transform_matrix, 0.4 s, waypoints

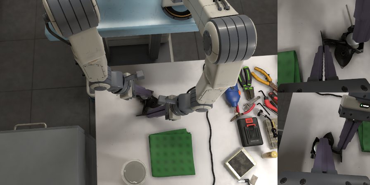R 538 58 76, 0 60 -80, 100 1 0, 0. L 604 65 19, -4 -61 -80, -100 6 0, 3. Camera 818 4 980, -30 2 -95, 8 100 0
right matrix: -0.011 1.000 -0.004 0.538 0.797 0.011 0.604 0.058 0.604 0.003 -0.797 0.076; gripper: 0.000
left matrix: -0.051 -0.998 -0.037 0.604 -0.794 0.062 -0.605 0.065 0.606 -0.002 -0.795 0.019; gripper: 0.003

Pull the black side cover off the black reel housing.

right matrix: -0.012 1.000 -0.006 0.537 0.797 0.013 0.603 0.058 0.604 0.003 -0.797 0.076; gripper: 0.063
left matrix: -0.049 -0.998 -0.036 0.594 -0.794 0.061 -0.605 0.044 0.606 -0.002 -0.795 0.021; gripper: 0.000
